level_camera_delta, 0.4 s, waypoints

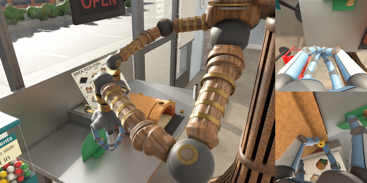R -142 637 1115, 0 100 0, -100 0 9, 21, tips 0 -21 178, 117 0 177, 0 20 177, -127 0 172. L -134 588 714, 0 100 0, -25 0 97, 5, tips 0 12 179, 13 0 180, 0 -12 179, -14 0 180. Base. Camera 787, -2 43 90, 100 4 0

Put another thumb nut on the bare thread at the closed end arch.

R499514500500500500485t500508496i500500500m500489494r498500499 L500500500500500500499t500499500i499500500m501500500r501500499 B500500500
